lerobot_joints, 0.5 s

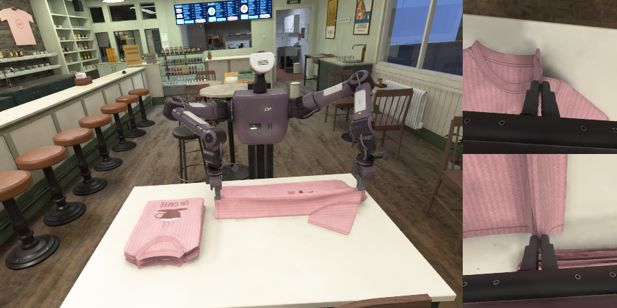R joints 113 40 -120 99 -75 17 -128, 489 -212 95, -5 0 -100, 100 7 -5, 4. L joints -36 127 15 101 -60 25 37, 447 416 95, -5 0 -100, 100 7 -5, 4. Torso joints 666. Base. Camera 1468 -55 752, -91 -8 -42, -5 100 -7
{"right_j1.pos": 113.2, "right_j2.pos": 40.0, "right_j3.pos": -119.9, "right_j4.pos": 98.9, "right_j5.pos": -74.7, "right_j6.pos": 17.4, "right_j7.pos": -127.8, "right_grip.pos": 4, "left_j1.pos": -35.9, "left_j2.pos": 126.9, "left_j3.pos": 15.0, "left_j4.pos": 101.1, "left_j5.pos": -60.3, "left_j6.pos": 25.0, "left_j7.pos": 37.5, "left_grip.pos": 4, "t1.pos": 665.9, "forward.pos": 0.0, "left.pos": 0.0, "turn_left.pos": 0.0}

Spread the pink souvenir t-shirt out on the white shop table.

{"right_j1.pos": 123.8, "right_j2.pos": 43.6, "right_j3.pos": -123.9, "right_j4.pos": 110.0, "right_j5.pos": -75.7, "right_j6.pos": 23.0, "right_j7.pos": -122.7, "right_grip.pos": 0, "left_j1.pos": -22.1, "left_j2.pos": 123.4, "left_j3.pos": 10.0, "left_j4.pos": 109.3, "left_j5.pos": -69.2, "left_j6.pos": 26.5, "left_j7.pos": 36.1, "left_grip.pos": 3, "t1.pos": 666.6, "forward.pos": -0.1, "left.pos": 0.0, "turn_left.pos": 0.0}
